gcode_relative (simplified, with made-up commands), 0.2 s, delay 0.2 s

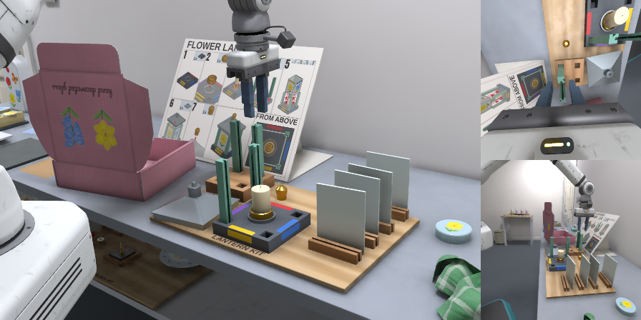R 624 -277 183, 0 0 -100, -86 52 0, 32. Base. Camera -460 -426 488, 92 16 -35, 15 -99 -6

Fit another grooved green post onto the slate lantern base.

G91 G1 X-0.7 Y0.1 Z-1.4
